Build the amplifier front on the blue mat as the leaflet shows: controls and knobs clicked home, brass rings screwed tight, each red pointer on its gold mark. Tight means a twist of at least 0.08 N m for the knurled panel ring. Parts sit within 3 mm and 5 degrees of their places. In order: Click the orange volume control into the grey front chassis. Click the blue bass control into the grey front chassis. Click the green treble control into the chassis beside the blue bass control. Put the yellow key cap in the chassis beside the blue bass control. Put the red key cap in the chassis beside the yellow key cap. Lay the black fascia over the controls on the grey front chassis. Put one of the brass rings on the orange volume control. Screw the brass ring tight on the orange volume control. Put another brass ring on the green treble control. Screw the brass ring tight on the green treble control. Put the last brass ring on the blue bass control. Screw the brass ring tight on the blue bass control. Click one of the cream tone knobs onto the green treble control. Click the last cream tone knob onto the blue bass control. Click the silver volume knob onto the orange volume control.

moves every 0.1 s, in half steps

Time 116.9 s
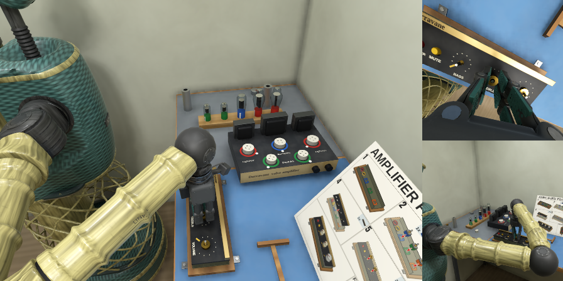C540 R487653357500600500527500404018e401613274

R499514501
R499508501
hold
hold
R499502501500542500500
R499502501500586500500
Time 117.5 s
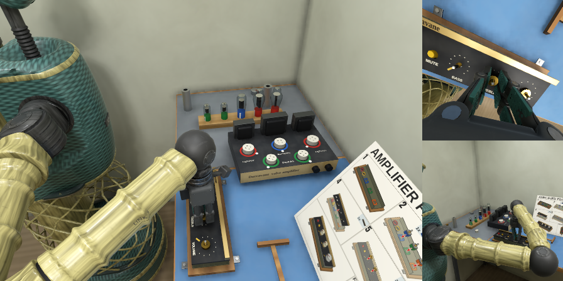C540 R487655357500600500514500401018e401614274

R500502500500600500500
R500502500500600500500
R500502500500602500500
R500502500500604500500
R500502500500602500500e500506497
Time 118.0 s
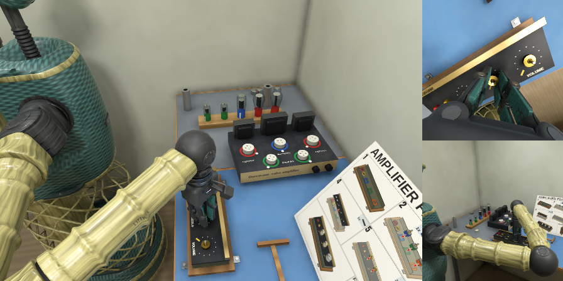C540 R487655357500600500427500432018e401613274

R500502500500602500500
R500502500499602499500
R499502501499602499500
R500502500500602500500
R499502499500602500500
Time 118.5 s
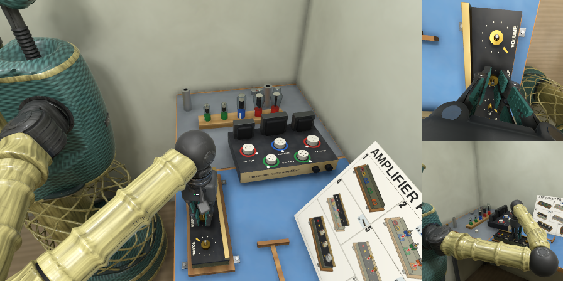C540 R487655357500600500401500512018e401614274

R497502500499602499500
R499502501499600501500
R500502500499600501500
R499502501499602499500
R497502500500602500500
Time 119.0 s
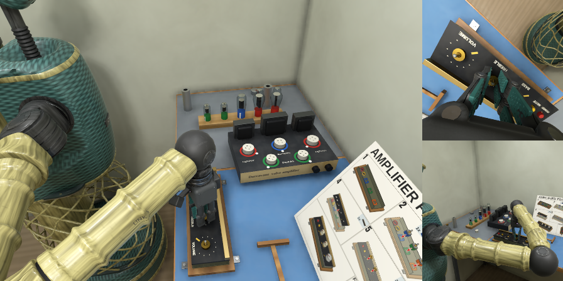C540 R487655357501600500462500593018e401613274

R497502500499602501500e504504498
R497502500499602501500
R499502501500602500500
R499502501499602501500
R499502501499600501500
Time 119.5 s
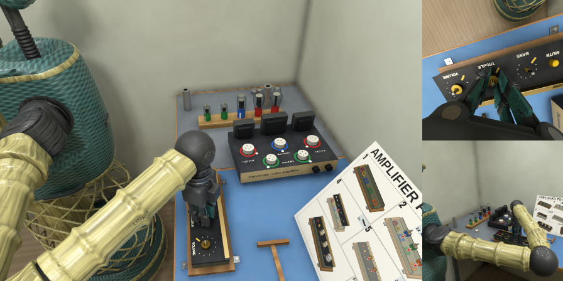C540 R487655357500600500555500584018e401614274

R497502500500602500500
R497502500500602500500
R499502501499602501500
R499502501499600501500
R499502501500574500500
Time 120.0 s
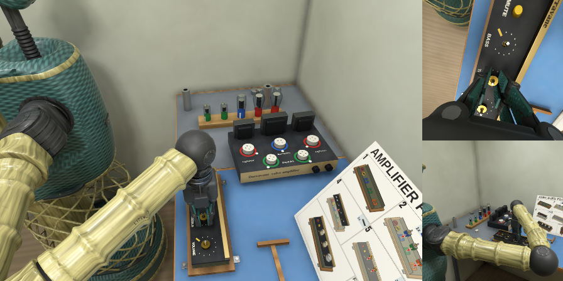C540 R487655357500600500600500503018e401613274

R499502501500534500500
hold
hold
R499502501501500501510
R499502501501500501509
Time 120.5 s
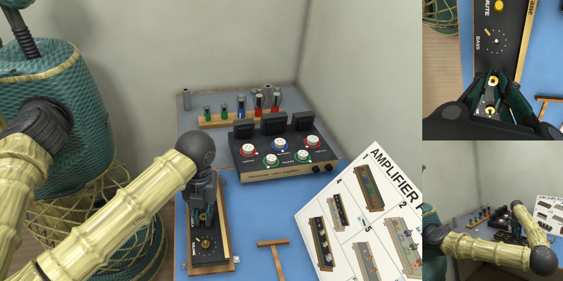C540 R487655357500600500599500487023e401613274

hold
hold
R500498500500490500500
R500498500500452500500
R499498501500416500500e503506497
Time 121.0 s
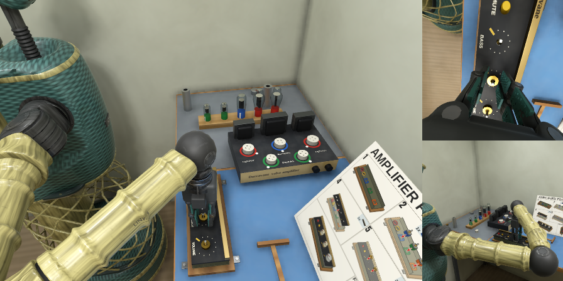C540 R487655357500600500600500504027e401613274

R499500501500402500500
R499500501500400500500
R501498501499398499500
R500500503500398500500
R499500501500398500500
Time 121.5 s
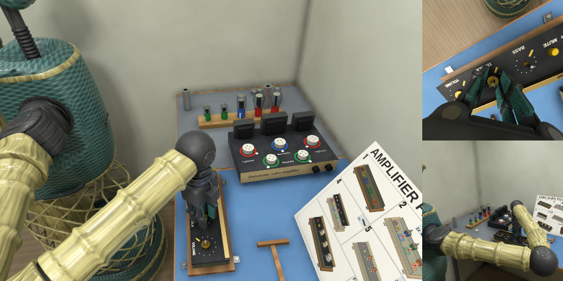C540 R487655357500600500554500584027e401614274

R500498500500398500500
R500498500500398500500
R500500503500400500500
R499500501500400500500
R499498501500398500500
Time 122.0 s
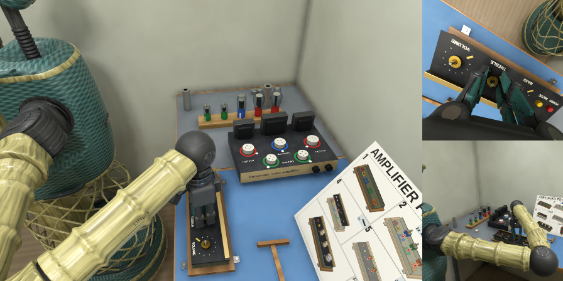C540 R487655357500600500461500592027e401613274

R499498501500398500500
R501500501500400500500
R500500500500398500500
R499498501500398500500e500506497
R499498501500398500500
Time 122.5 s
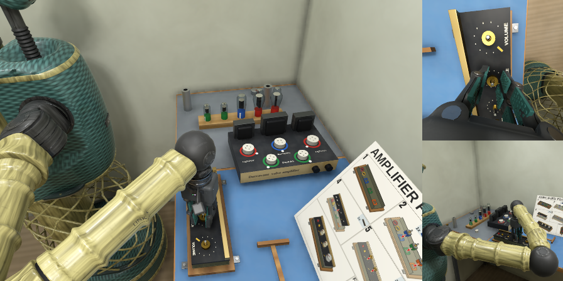C540 R487655357500600500402500519027e401614274

R499500501500400500500
R501500501500398500500
R500500503500398500500
R499498501500398500500
R500498500500398500500
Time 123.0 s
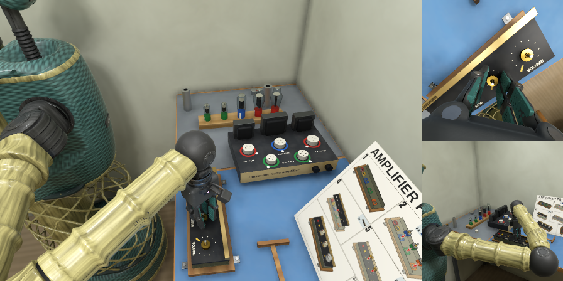C540 R487655357500600500429500429027e401614274

R500500500500400500500
R499500501500400500500
R499498501500398500500
R499498501500398500500
R501500501500428500500
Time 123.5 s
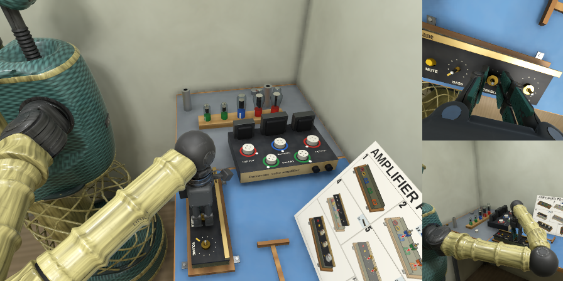C540 R486655357500600500518500402027e401613274

R501500501500468500473
hold
hold
R499498501500500500500
hold
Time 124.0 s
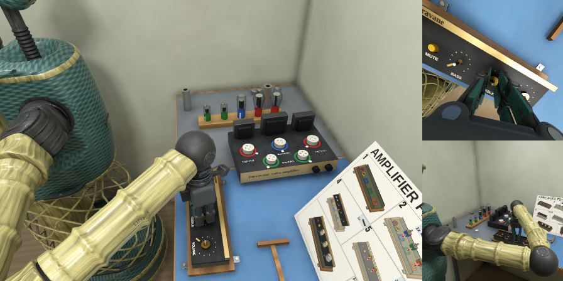C540 R487655357500600500532500405018e401613274

R499498501500532500500
R499498501500574500500e500506497
R499498501500596500500
R499498501500602500500
R499498501500602500500
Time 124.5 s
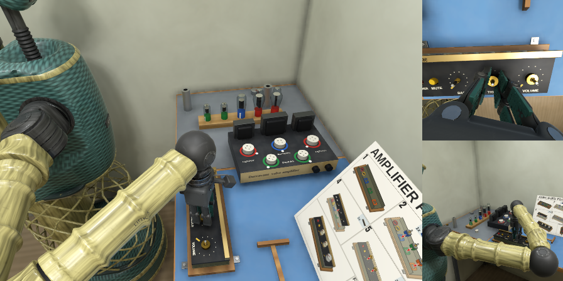C540 R487655357500600500467500406018e401614274

R499500501500600500500
R499500501500600500500
R499500501500602500500
R499500501500602500500
R499500501500602500500
